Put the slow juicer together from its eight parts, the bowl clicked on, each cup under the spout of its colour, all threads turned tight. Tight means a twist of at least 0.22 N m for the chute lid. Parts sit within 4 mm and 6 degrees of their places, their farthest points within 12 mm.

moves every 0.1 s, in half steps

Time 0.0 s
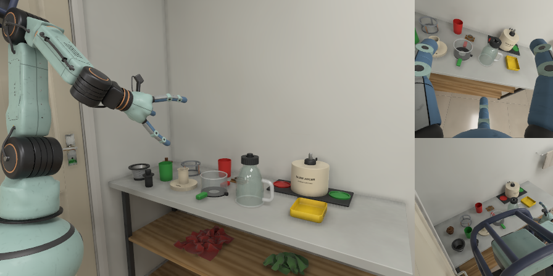C509 R471515451559538571571517432142t500418647i571541647m429541647e372447447

Rt500501500i499500500m501500500
R497504510503500503500t500512500i490494500m510494500
R493512528505500507500
R490520551507500513500t500511500i491495500m509495500
R484526570510500519500t500507499i491495499m509495499
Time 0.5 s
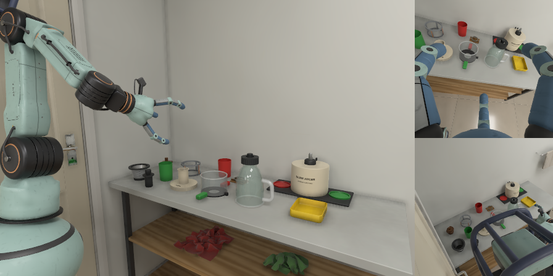C509 R470519459556540573570525433123t500431647i560535647m440535647e370447447

R480532582515498523500t500506500i497498500m503498500
R478534588515496525500t500505500i497498500m503498500
R477536592513496529500t500498500i498499500m502499500
R477538595512496530500t500508501i481489500m519489500
R477538595510496532500t500501500i497499500m503499500
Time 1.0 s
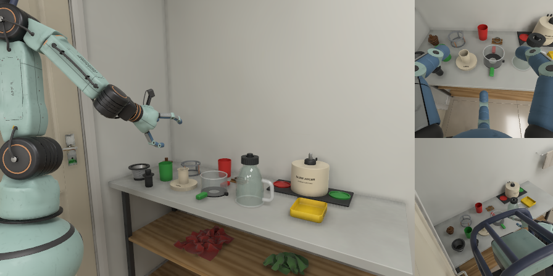C509 R463529484543543579562551439100t500438647i548528647m452528647e369446441

R478538593509496530500t500509500i490494500m510494500
R477536592506496531500t500499499i507504499m493504499
R476538594505496532500
R478536593504498529500
R478538593503500531500
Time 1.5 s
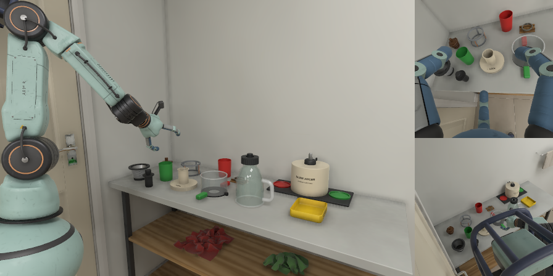C509 R456539510528549582545569443106t500439647i552530646m448530646e379446440

R478538593502502530500i502501500m498501500
R478538593500504528500
R477540595499504527500
R478538593497506526500
R478538593497508526500
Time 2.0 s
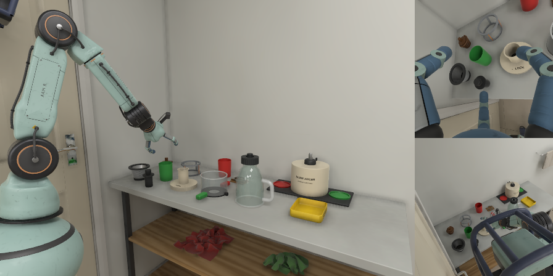C509 R450550536518557580523577441108t500438646i554531647m446531647e392449448

R478540593498510524500
R480542592497512523500
R478542593497514523500
R479542589497514523500
R480542582496516520500
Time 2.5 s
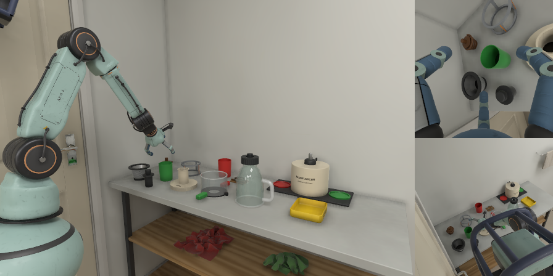C509 R444562561514563576498577436108t500438646i554531647m446531647e401456464

R487536564497514516500
R492528545498510512500
R496516527499506507500
R498506509
R500500500500500500500
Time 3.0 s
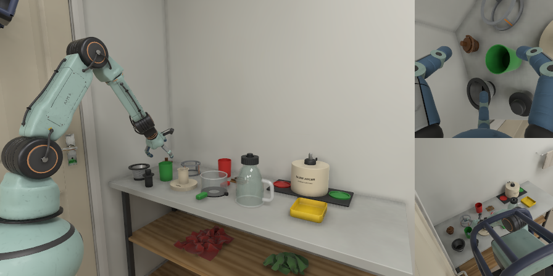C509 R442567569514566574488576436108t500438646i554531647m446531647e403461473

hold
hold
R500512500
R500530500
R500550500
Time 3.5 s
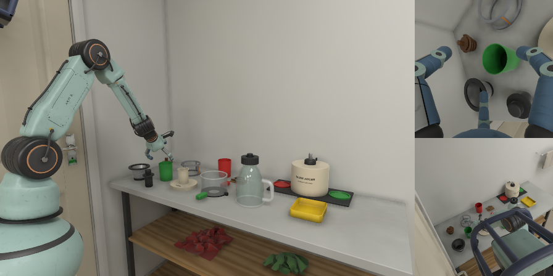C509 R442572569514565574488576436108t500438646i554531647m446531647e404462475

R502566501
R504570511
R505562525t500502500i499499500m501499500
R506554533t500506500i495497500m505497500
R507550536
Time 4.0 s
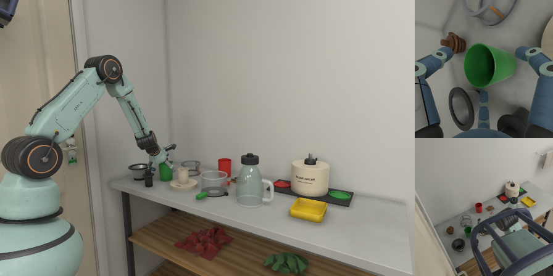C509 R443589575514566574488575435102t500442646i551530646m449530646e410473486

R504540529i495497500m505497500
R505530522i495497500m505497500
R501520514i495497500m505497500
R501508506t500496500i495497500m505498500
Ri495498500m505498500
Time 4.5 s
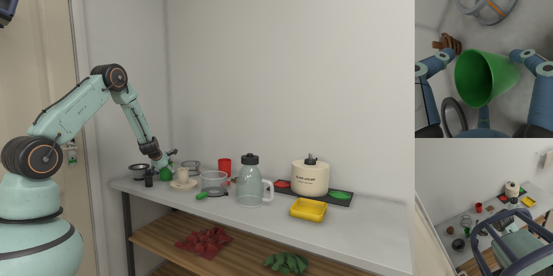C509 R444595579514566574488576436091t500443646i544526646m455526646e412480492

Ri496498500m504498500
Ri496498500m504497500
Ri496497500m504497500
Ri496497500m504497500
Rt500504500i499499500m501500500
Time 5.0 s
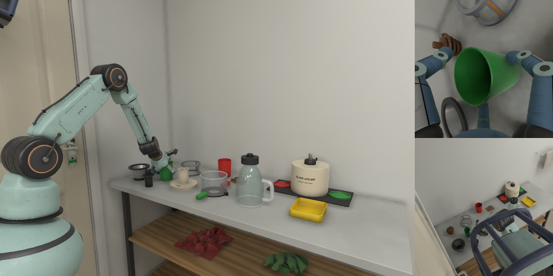C509 R444595579514566574488576436086t500440646i541523647m459523647e412480492

Rt500508500i495498499m505498499
Rt500511500i490495499m510495499
Rt500510500i488494498m512493498
hold
hold
R500490500m512495498
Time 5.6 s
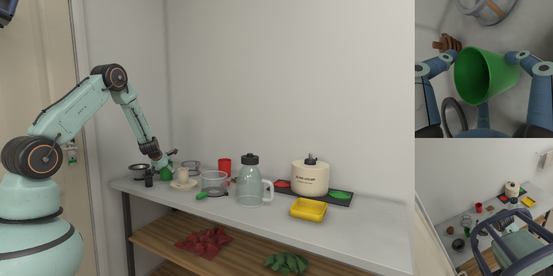C509 R444595579514566574488576436079t500448647i539522646m460522646e412480492

R500476500
R497460497
R495446493
R493428489
R490414484
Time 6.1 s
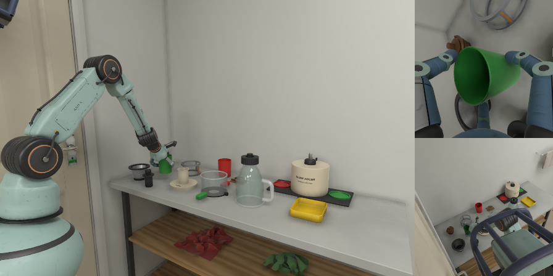C509 R443582578514565574488576436079t500448647i540522646m460522646e408472485

R488414480
R488418480
R488434483
R490454490
R495472493
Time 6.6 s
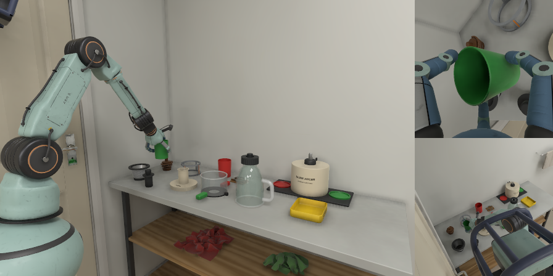C509 R440563573514565574488576436079t500448647i540522646m460522646e401460473

hold
hold
hold
hold
B500499500
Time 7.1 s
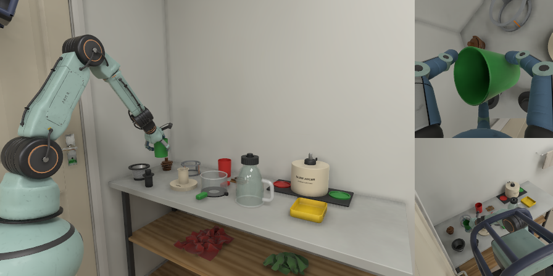C509 R440561573514566574488576436079t500448647i540522646m460522646e400459472

B502496499
B504492499
B506488499
B507485498
Ri488496498m512496498 B509481497
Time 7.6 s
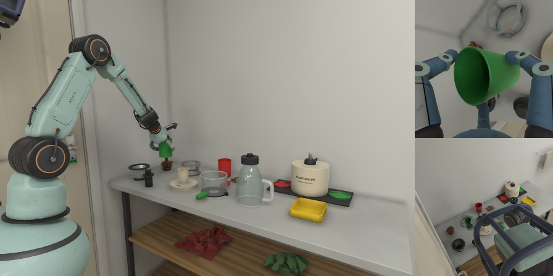C509 R447561572515566574487576436079t500448647i540522646m460522646e406459471

B511478497
B512475496
B513472496
B514470496
B515467495
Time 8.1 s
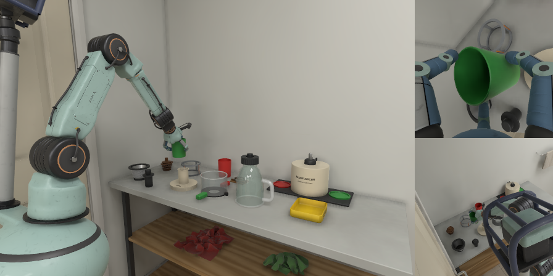C509 R466561571516566574487576436079t500448647i539522646m460522646e422459471

B517465495
B517464495
B517463495
B518462494
B518462494
